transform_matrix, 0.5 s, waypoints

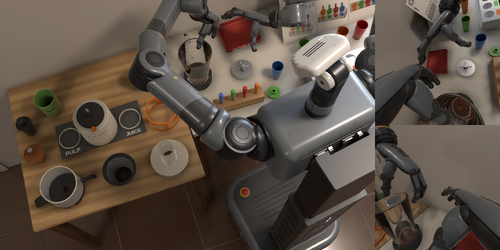R 539 -44 169, -7 77 -64, 97 19 12, 96, tips 17 -37 106, 32 130 106, 6 131 107, -20 130 104. L 553 78 221, -20 36 -91, -44 80 41, 70, tips 20 -2 125, 27 -87 124, 6 -91 124, -16 -87 121. Base. Camera -264 428 1629, 36 -10 -93, -45 -89 -8
right matrix: -0.210 0.975 -0.074 0.539 0.614 0.191 0.766 -0.044 0.761 0.115 -0.639 0.169; gripper: 0.096; thumb: 0.017 -0.037 0.106; index: 0.032 0.130 0.106; middle: 0.006 0.131 0.107; ring: -0.020 0.130 0.104
left matrix: -0.875 -0.438 -0.205 0.553 -0.483 0.799 0.358 0.078 0.007 0.412 -0.911 0.221; gripper: 0.070; thumb: 0.020 -0.002 0.125; index: 0.027 -0.087 0.124; middle: 0.006 -0.091 0.124; ring: -0.016 -0.087 0.121
base: 0.000 0.000 0.000

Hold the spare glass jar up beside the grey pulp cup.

right thumb: 0.018 -0.037 0.106; index: 0.032 0.131 0.106; ring: -0.021 0.130 0.103
left matrix: -0.875 -0.438 -0.205 0.554 -0.483 0.799 0.358 0.078 0.007 0.412 -0.911 0.221; gripper: 0.037; thumb: 0.023 -0.020 0.124; index: 0.026 -0.074 0.125; middle: 0.006 -0.073 0.125; ring: -0.015 -0.075 0.121
base: 0.000 0.000 -0.001
